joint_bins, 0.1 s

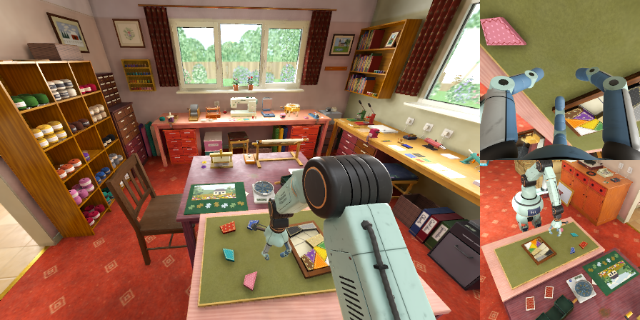R joints -1 39 103 1 33 56, 496 14 89, -1 1 -100, 57 -82 -1, 57, tips 0 -37 147, 31 18 147, -32 18 147. Torso joints 317. Base. Head -6 30. Camera 58 201 794, 86 -9 -50, -10 -99 0

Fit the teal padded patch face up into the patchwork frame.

128 128 128 128 128 128 102 128 128 128 128 128 128 128 128 128 128 129 138 128 128 128
